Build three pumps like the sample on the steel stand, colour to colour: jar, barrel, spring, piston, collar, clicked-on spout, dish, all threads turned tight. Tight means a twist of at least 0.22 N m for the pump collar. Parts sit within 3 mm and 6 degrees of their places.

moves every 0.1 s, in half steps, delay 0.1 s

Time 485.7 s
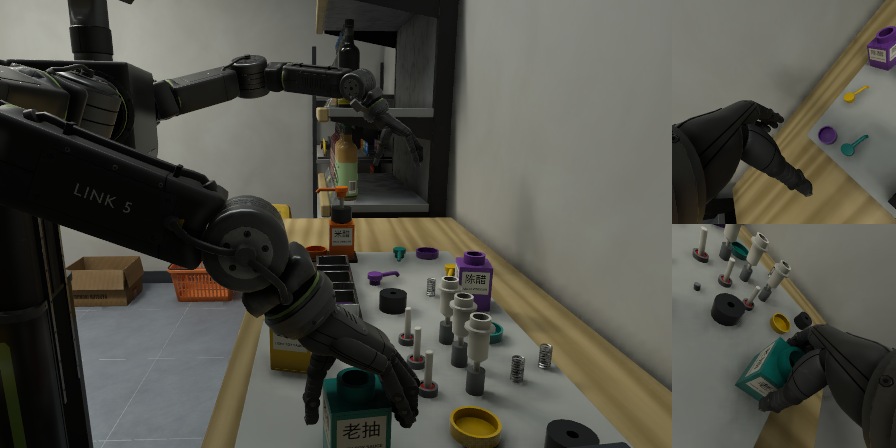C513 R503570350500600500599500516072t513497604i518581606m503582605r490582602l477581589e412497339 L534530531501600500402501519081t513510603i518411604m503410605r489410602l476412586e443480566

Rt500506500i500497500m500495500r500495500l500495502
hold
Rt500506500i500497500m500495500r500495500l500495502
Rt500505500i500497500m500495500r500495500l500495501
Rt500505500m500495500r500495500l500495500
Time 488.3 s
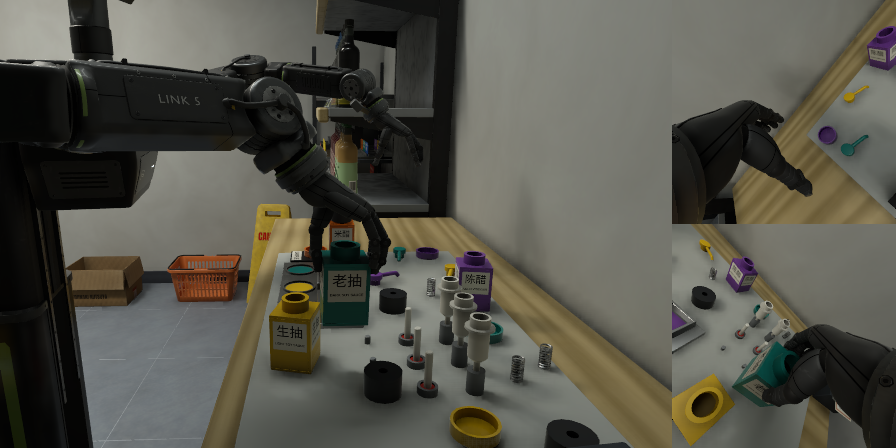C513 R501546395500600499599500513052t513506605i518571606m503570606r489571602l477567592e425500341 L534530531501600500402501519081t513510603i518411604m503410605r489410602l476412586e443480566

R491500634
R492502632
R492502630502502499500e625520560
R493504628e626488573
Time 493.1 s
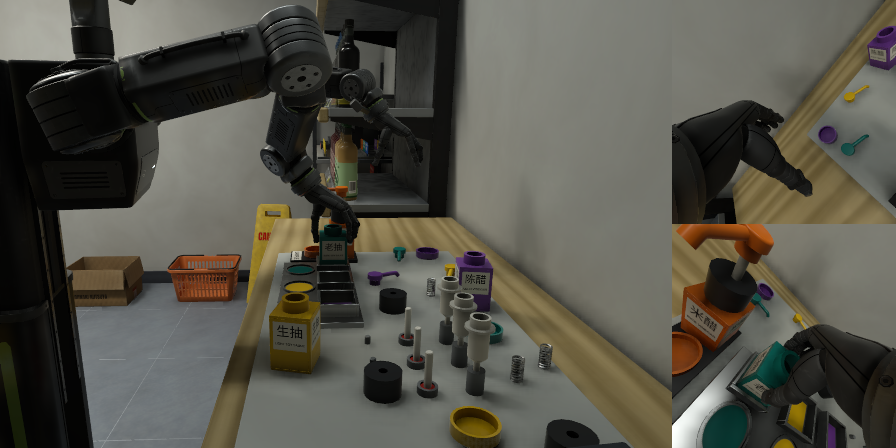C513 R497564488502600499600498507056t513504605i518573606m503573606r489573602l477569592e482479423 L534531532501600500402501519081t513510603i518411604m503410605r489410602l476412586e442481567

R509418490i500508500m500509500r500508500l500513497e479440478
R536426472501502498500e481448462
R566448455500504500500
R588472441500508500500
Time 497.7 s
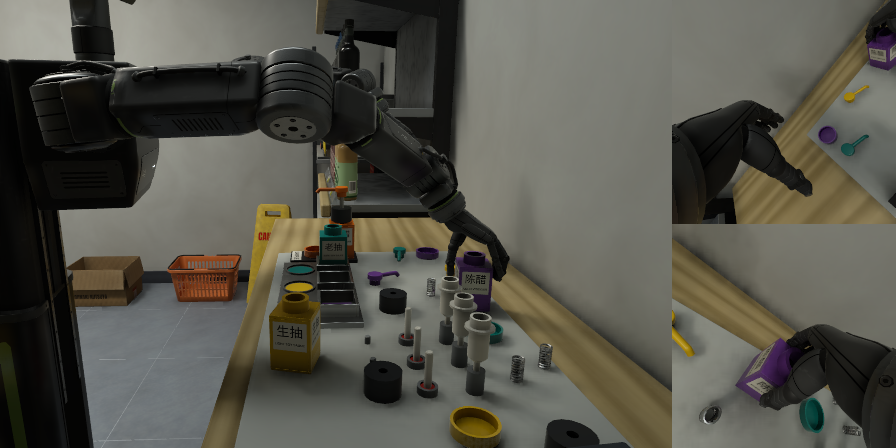C513 R560570449500600500599500488062t513502605i518576606m503577606r489577602l477577591e484496404 L534531532501600500402501519081t513510603i518411604m503410605r489410602l476412586e442480567

Rt500504500i500496500m500495500r500495500l500494501
Rt500504500i500496500m500495500r500495500l500494500
Rt500504500i500496500m500495500r500495500l500495500
Rt500499500i500496500m500495500r500495500l500496500
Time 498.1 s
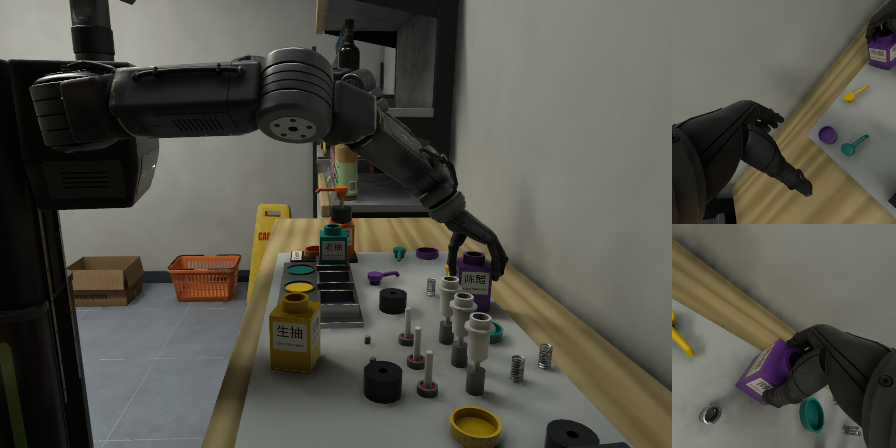C513 R560570449500600500599500488054t513505605i518572606m503572606r489571602l477570592e484496404 L534531532501600500402501519081t513510603i518411604m503410605r489410602l476412586e442480567

Rt500503500i500499500m500500499r500500499l500499500
R496496499t500510500i500498500m500499499r500499500
R492480500t500516499i500496500
R484464498501496498500t500515499i500495500m500497500
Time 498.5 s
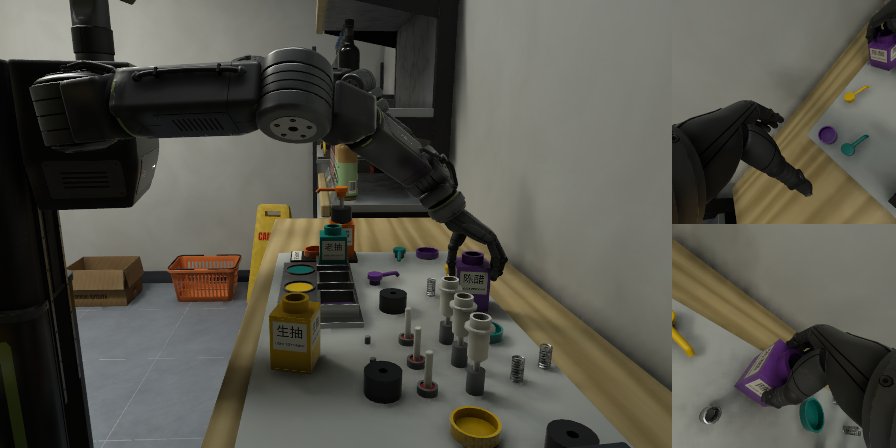C513 R559570449500600500599500488053t513506605i518571606m503571605r489571602l477568592e484496403 L534531532501600500402501519081t513510603i518411604m503410605r489410602l476412586e442480567

R458452493501478498500t500514499i500493500m500495500l500499500
R431452488500456500500i500492499
R405454483500434500500
R389458481499418502500
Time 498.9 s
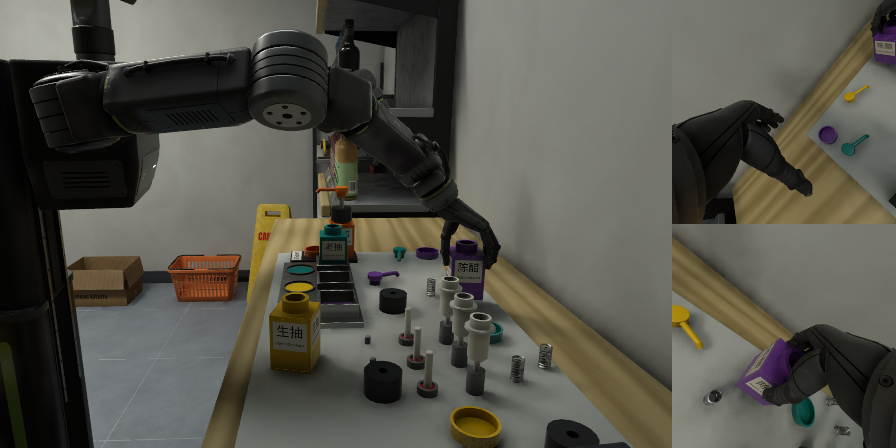C513 R552562448501600499600499503051t513507605i518571605m503571605r489571602l477567592e480489391 L534531532501600500402501519081t513510603i518411604m503410605r489410602l476412586e442480567

R381462479499410502500e440494383
R379466480499408502500
R377472480502406501500
R377478482502406501500
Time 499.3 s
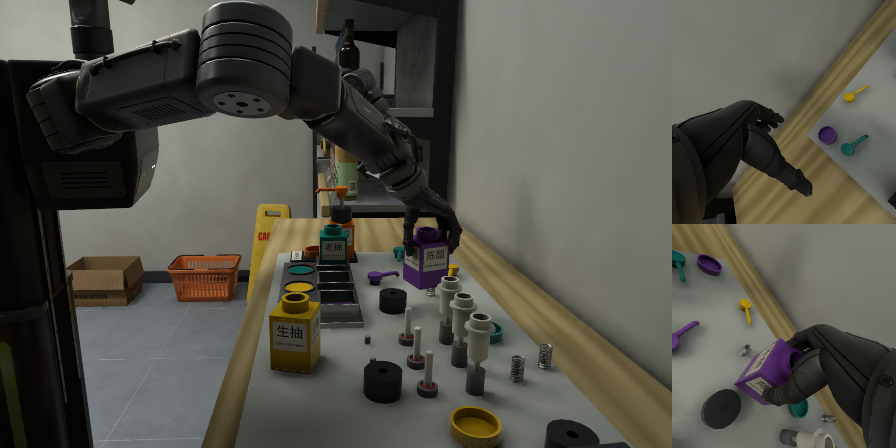C513 R533556444501600499585500552051t513507605i518571605m503571605r489571602l477567592e470488371 L534530532501600500402501519081t513510603i518411604m503410605r489410602l476412586e442481567

R375488481500406500500
R378498482499406502500
R389510483499406502500
R405516485501408502500
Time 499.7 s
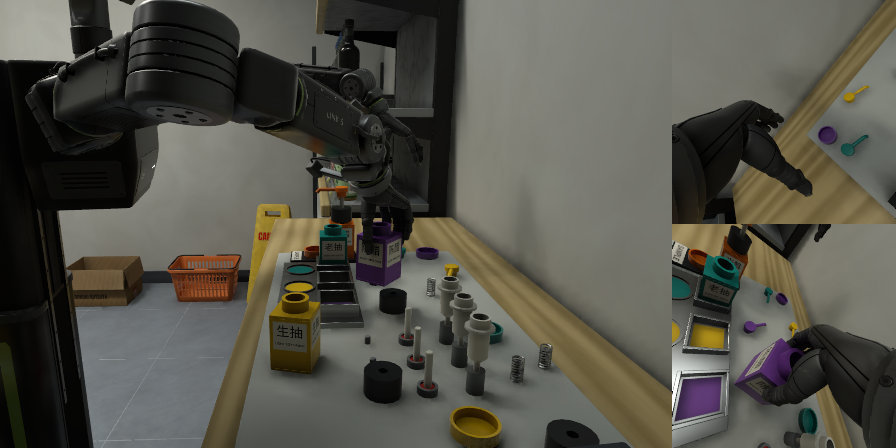C513 R512555440501600499545500589051t513507605i518571605m503571605r489571602l477567592e460493360 L534530532501600500402501519081t513510603i518411604m503410605r489410602l476412586e442481567

R428518489501418502500t499513499e489522487
R450514493501434502500e501514498
R470508496502458501500e507504506
R485504500e507502506
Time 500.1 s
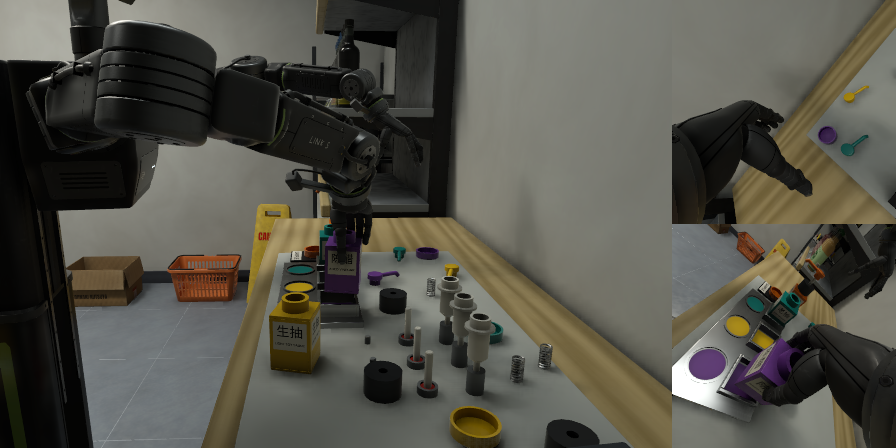C513 R500558438501600500501500600052t513507605i518571605m503571605r489571602l477567592e458496358 L534531531501600500402500519081t513510603i518411604m503410605r489410602l476412586e442481567

R494500500500492500500e507502506
hold
hold
hold
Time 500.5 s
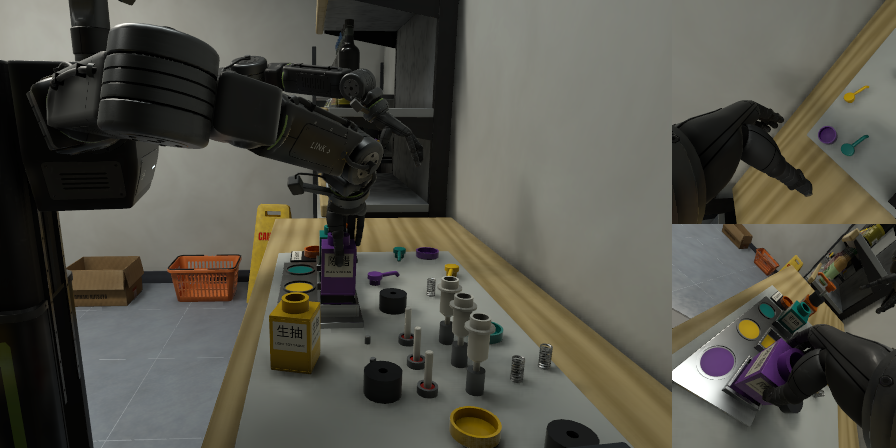C513 R499558438501600500495500600052t513507605i518571605m503571605r489571602l477567592e459496358 L534530532501600500402501519081t513510603i518411604m503410605r489410602l476412586e442481567

R498502501
R496506501498500499500
R494510500499500498500
R496512501499500498500
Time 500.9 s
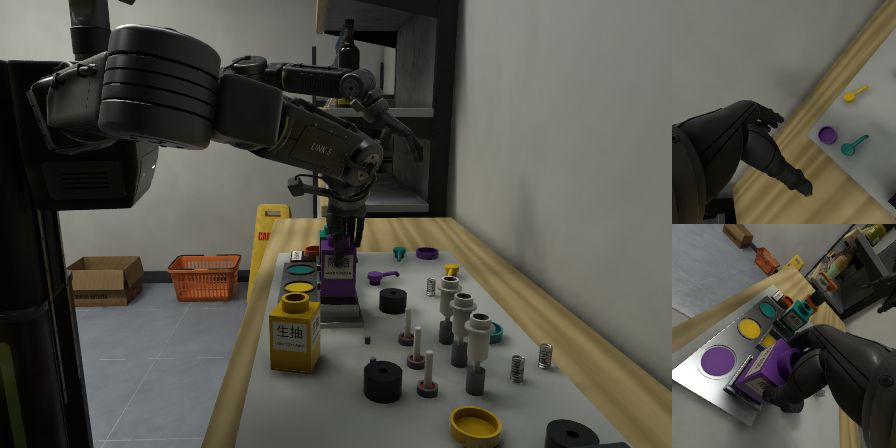C513 R499559438501600500495500600052t513507605i518571605m503571605r489571602l477567592e459496358 L534531532501600500402501519081t513510603i518411604m503410605r489410602l476412586e442481567

R496512499
R498512499
R498512499
R498512501
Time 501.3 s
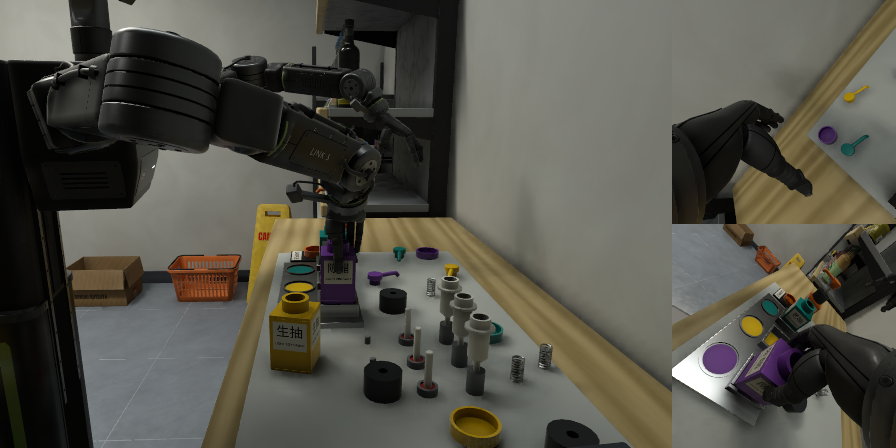C513 R499562438502600499495501600052t513507605i518571605m503571605r489571602l477567592e459497358 L534530532501600500402501519081t513510603i518411604m503410605r489410602l476412586e442481567

R498512501
R498512501
R498512499
R496512499
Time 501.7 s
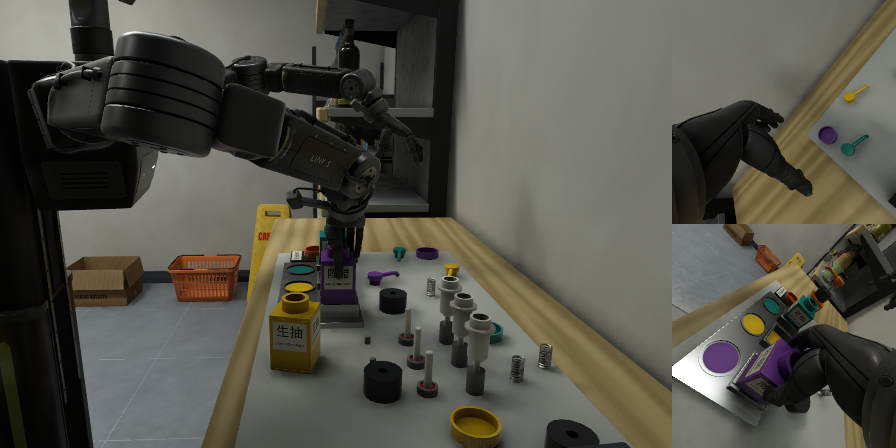C513 R499564438502600500495501600052t513507605i518571605m503571605r489571602l477567592e460498359 L534531532501600500402501519081t513510603i518411604m503410605r489410602l476412586e442481567

R496514499
R498512499
R498510499
R498508499
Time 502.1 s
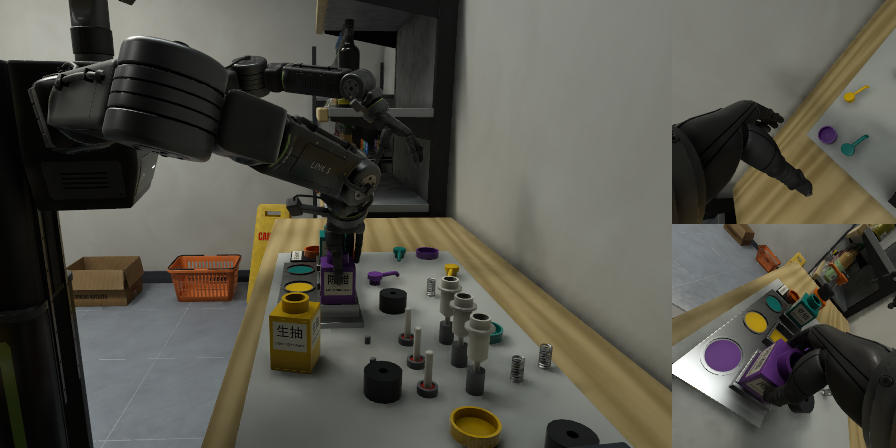C513 R499566438502600500495500600052t512507605i518571605m503571606r489571602l477567592e460499359 L534530532501600500402501519081t513510603i518411604m503410605r489410602l476412586e442481567

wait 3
Rt500512499i499494500
Rt500505500i500497500m500498500r500499500
Rt500499500i500501500m500501500r500501500
R498496499t500499500l500501500
R498480499t500498500i500502500m500502500r500502500l500502500
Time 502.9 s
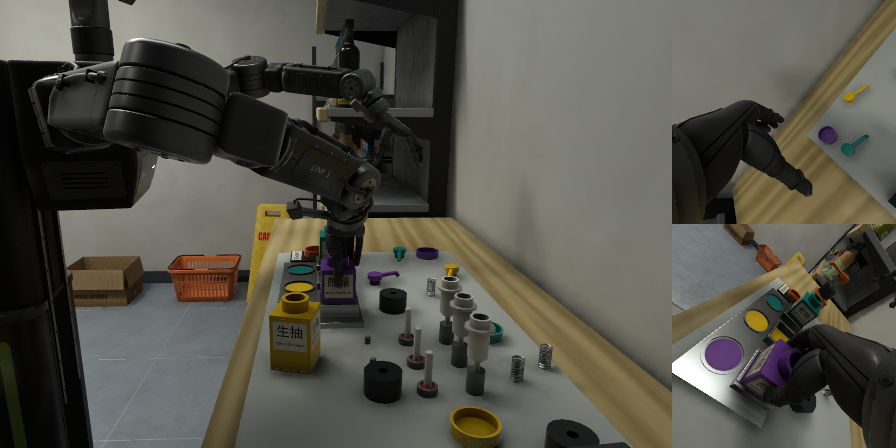C513 R499567438502600500495500600054t512506605i518572605m503572606r489572602l477567592e460499359 L534531532501600500402501519081t513510603i518411604m503410605r489410602l476412586e442481567

R498458501t500498500i500502500m500502500r500502500l500503500
R496430499t500496500i500504500m500504500r500504500l500505500
R494414492t500492500i500508500m500508500r500509500l500513497e484472490
R481418462500504500500
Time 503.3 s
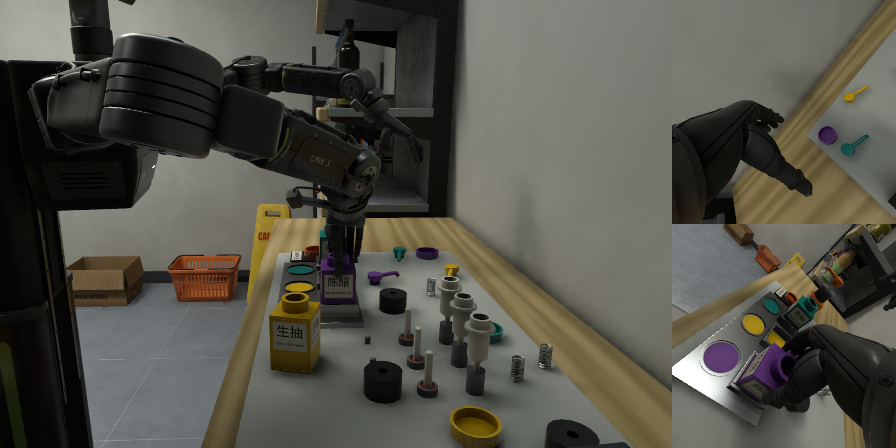C513 R499560438502600500495501600060t512503605i518575605m503575606r489575603l477572592e458496357 L535531531501600500402500519081t513510603i518411604m503410605r489410602l476412586e442481567

R471436430500510500500
R460466402499514502500
R455492389499518502500
R454510384499518502500
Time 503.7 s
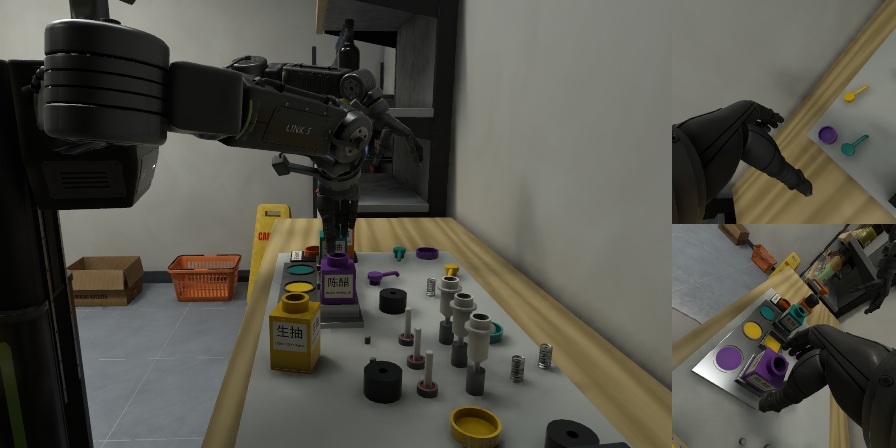C513 R495550426502600500501500600072t512496605i518581605m503581606r489582602l477582589e443498347 L534530532501600500402501519081t513510603i518411604m503410605r489410602l476412586e442481567

R456518387499518502500
R459518398499518502500
R463516412499518502500
R472514433499518502500
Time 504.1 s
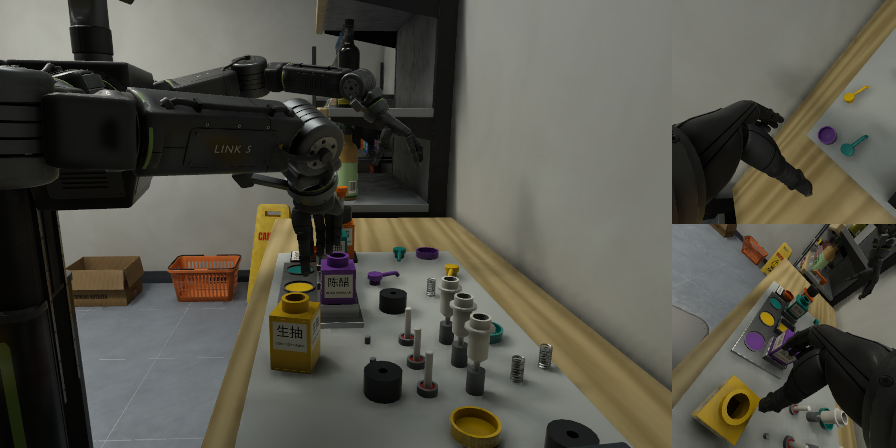C513 R488552407501600500512500599072t512496605i518581605m503581606r489582602l477582589e424505341 L534530531501600500402501519081t513510603i518411604m503410605r489410602l476412586e443481567

R480510451499514502500
R486506474e472514497
hold
hold
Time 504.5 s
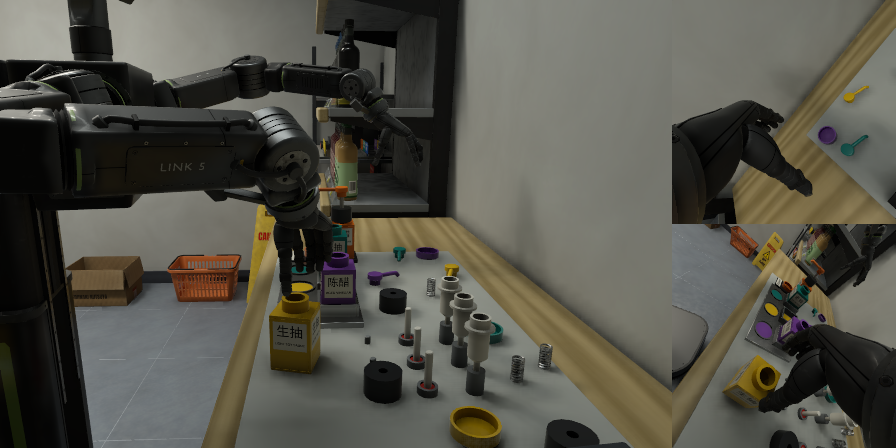C513 R485554399500600500519500598072t512496605i518581605m503581606r489582602l477582589e418507340 L534530531501600500402501519081t513510603i518411604m503410605r489410602l476412586e443481566

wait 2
R498498501
hold
R499498502
hold
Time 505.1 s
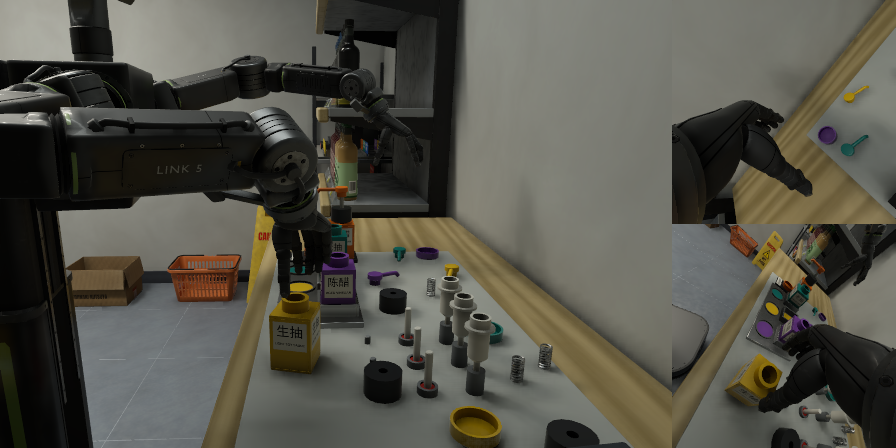C513 R485554398500600500519500598072t512496605i518581605m503581606r489582602l477582589e418508340 L534530531501600500402501519081t513510603i518411604m503410605r489410602l476412586e443481566

hold
hold
R498510501500502500500
R498526501
R498546501
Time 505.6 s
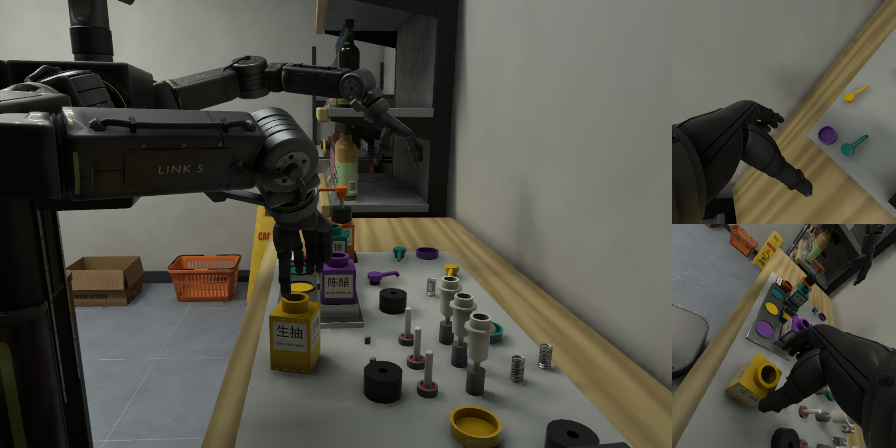C513 R485555398500600500520500598072t512496605i518581605m503581606r489582602l477582589e418507340 L534530531501600500402501519081t513510603i518411604m503410605r489410602l476412586e443481566

R498560501
R498564501
R498556501
R496540501
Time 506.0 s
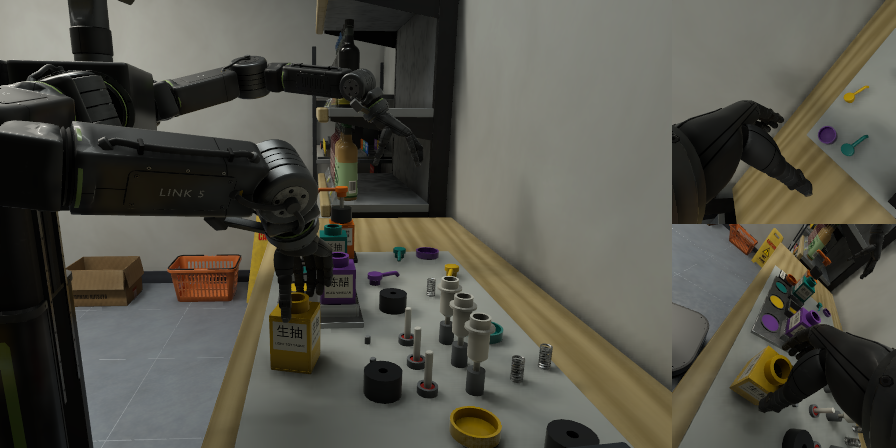C513 R485565398500600500520500598072t512496605i518581605m503581606r489582602l477582589e420507340 L534530531501600500402501519081t513510603i518411604m503410605r489410602l476412586e443481566

R496524501
hold
R498502501
hold
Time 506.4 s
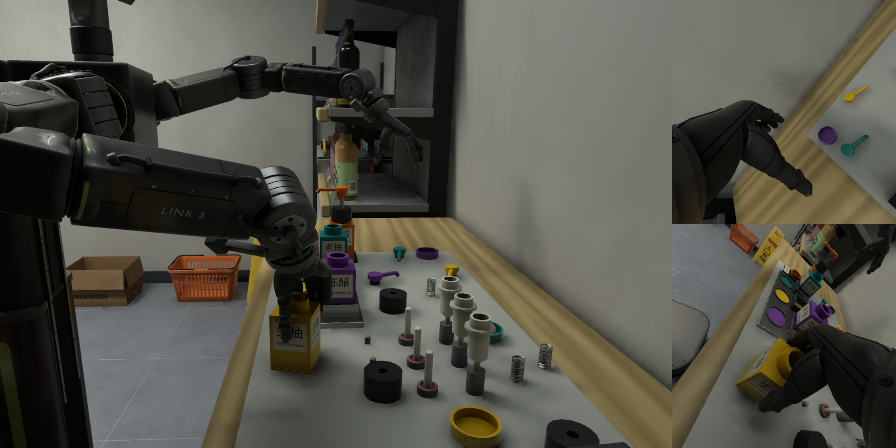C513 R485570398500600500520500598072t512496605i518581605m503581606r489582602l477582589e420507340 L534530531501600500402501519081t513510603i518411604m503410605r489410602l476412586e443481566

hold
Rt501505500i500494500m500496500r500496500l500499500
hold
Rm500496500r500496500l500497501
Rt500504500i500494500m500495500r500496500l500493503
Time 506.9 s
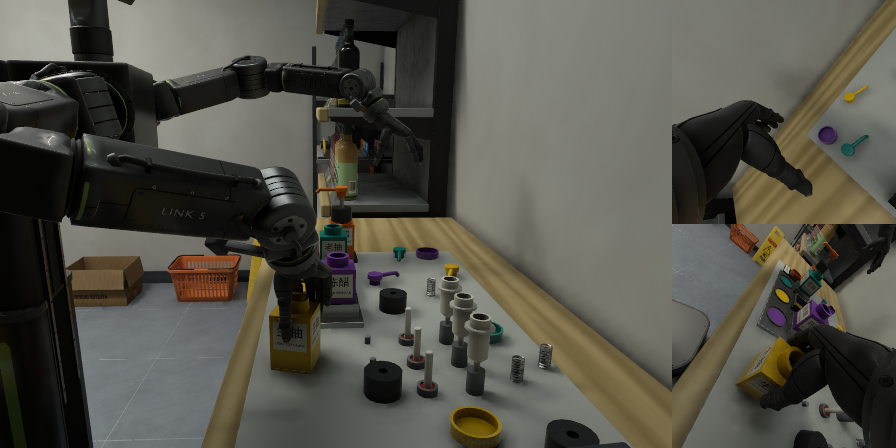C513 R485570398500600500520500598063t513501605i518576605m503578606r489578602l477580589e420507340 L534530531501600500402501519081t513510603i518411604m503410605r489410602l476412586e443481566

Rt500504500i500494500r500496500l500488503
Rt500505500i500494500m500495500r500496500
Rt500504500i500500501m500495500r500496500l500494500
Rt500501500i500501500m500495500r500496500l500497500
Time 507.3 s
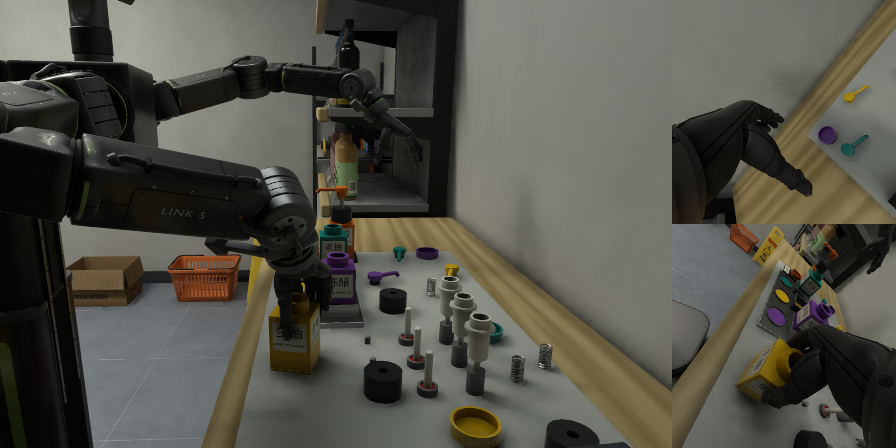C513 R485570398500600500520500598054t513505605i518572605m503572606r489574602l477569592e420507340 L534531531501600500402501519081t513510603i518411604m503410605r489410602l476412586e443481566

Rt500499500i500501500m500495500r500496500l500496500
Rt500504500i500498499m500499499r500494500l500501500
Rt500510500i500495500m500499499l500501500
R498496501t500516499i500493500m500499499
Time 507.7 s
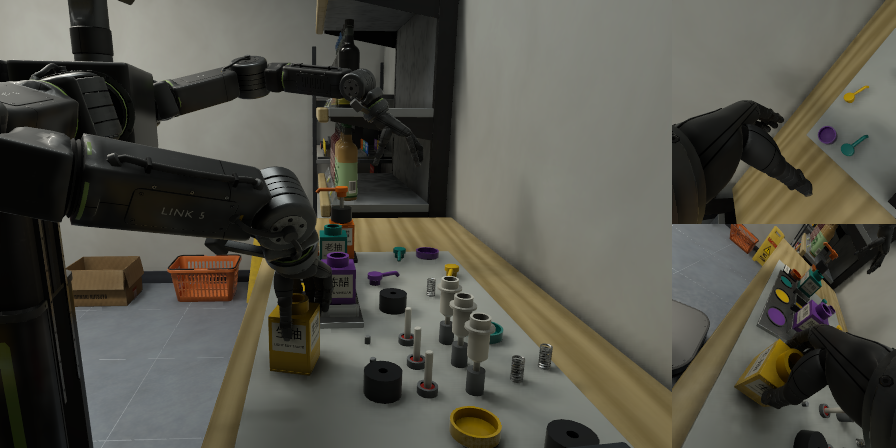C513 R485570398500600500520500598053t513505605i518571605m503571605r489569603l477568592e420507340 L534530531501600500402501519081t513510603i518411604m503410605r489410602l476412586e443481566

R498478501m500498500r500498499
R499456504t500515499i500493500m500496500l500499500
R498426506500498500500i500492500
R499406512500496500500t499514499
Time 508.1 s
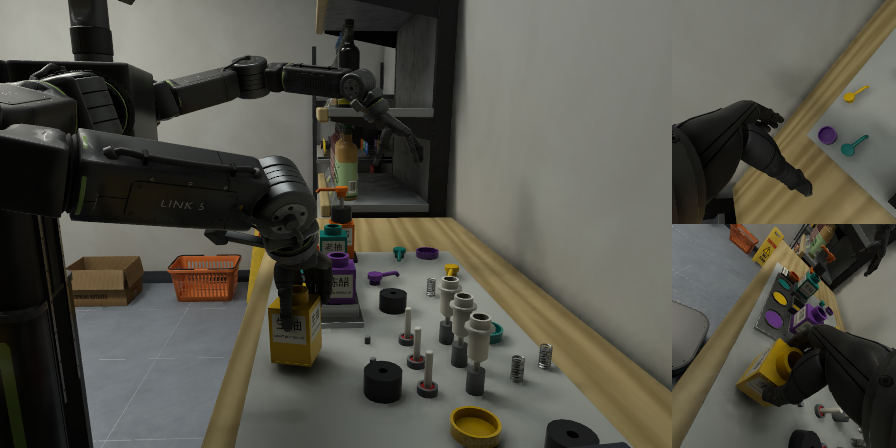C513 R485564399500600500520500598052t513507605i518571606m503571605r489570602l477567592e419507340 L534530531501600500402500519081t513510603i518411604m503410605r489410602l476412586e443481566

R502392525500494500500r501498500
R506388541500492500500
R510394563500492500500
R514404580500490500500
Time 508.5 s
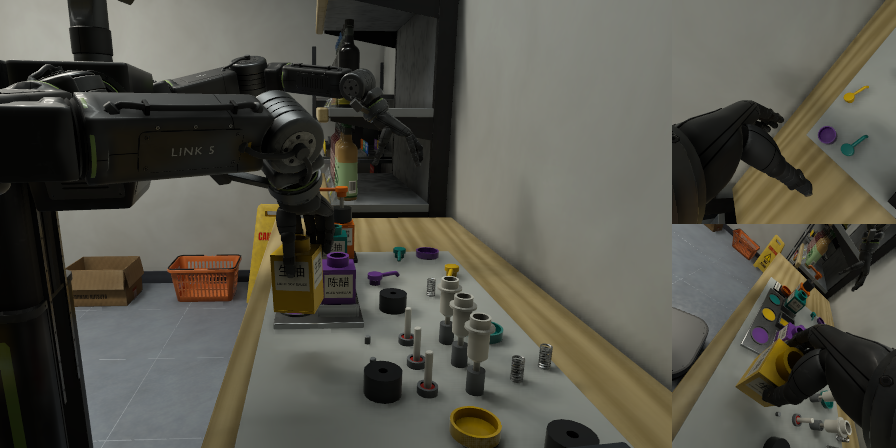C513 R486545405500600500516500599052t513507605i518571606m503571605r490571602l477567592e423505341 L534530531501600500402501519081t513510603i518411604m503410605r489410602l476412586e443481566

R517426600500490500500
R520444613500490500500e597452534
R522466622500492500500e605446542
R523480624500492500500
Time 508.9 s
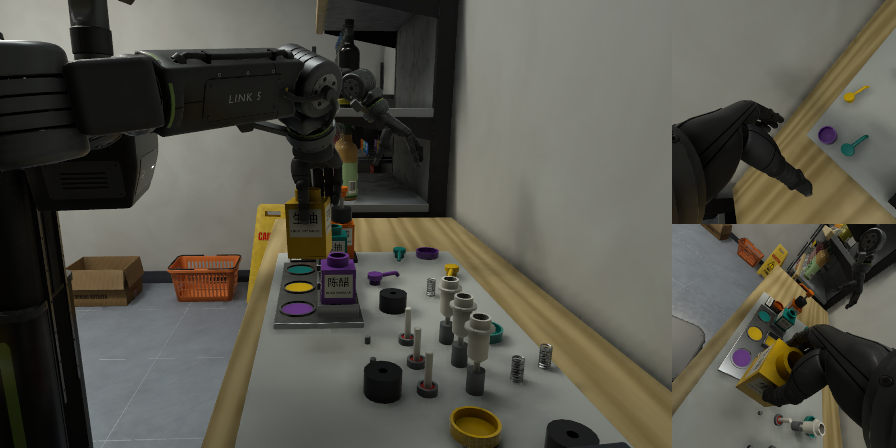C513 R490534423500600500510500600052t513507605i518571606m503571605r490571602l477567592e439497346 L535530531501600500402500519081t513510603i518411604m503410605r489410602l476412586e443481566

R522496626500492500500
R522508626502492499500
R523526624502490499500
R523540618502490499500e592478582
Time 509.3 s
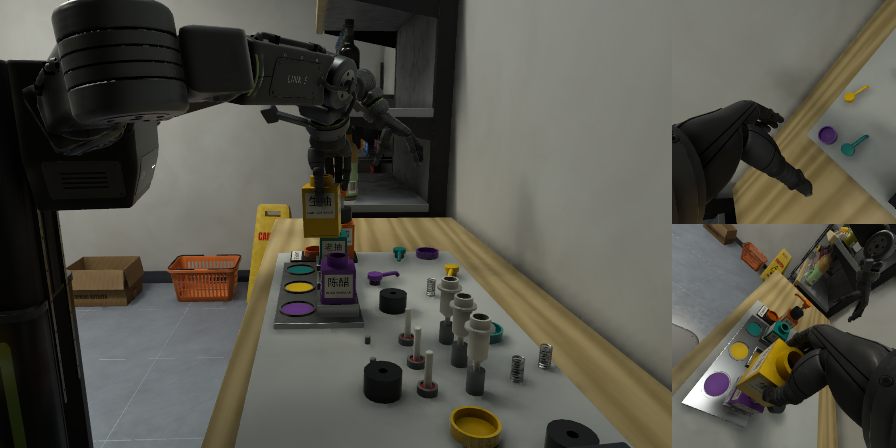C513 R494535444500600499505501600052t513507605i518571606m503571605r490571602l477567592e457490358 L534531532501600500402501519081t513510603i518411604m503410605r489410602l476412586e443481567

R520564605502490499500e583490584
R516582589502492499500e571506577
R510590563502492499500e554526560
R506586539502492499500
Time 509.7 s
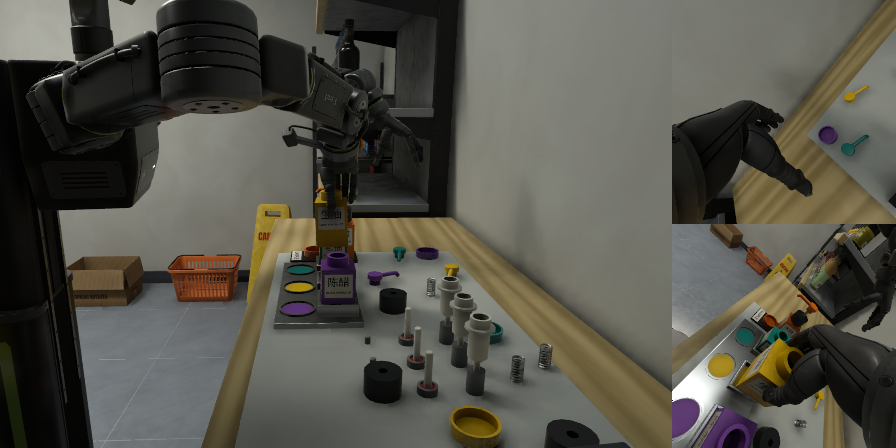C513 R497547461499600500499500600052t513507605i518571606m503571605r490571602l477567592e470489371 L535531532501600500402501519081t513510603i518411604m503410605r489410602l476412586e442481567

R503572519501492498500
R500554508501494498500
R498532501
hold
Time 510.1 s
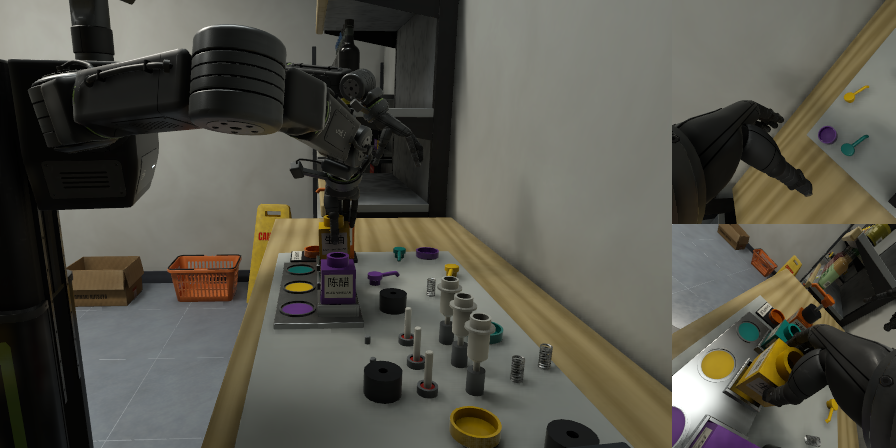C513 R498558463500600500495500600052t513507605i518571606m503571605r490571602l477567592e473494374 L534531532501600500402501519081t513510603i518411604m503410605r489410602l476412586e442480567

hold
hold
R498498499
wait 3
R500502500501498504500
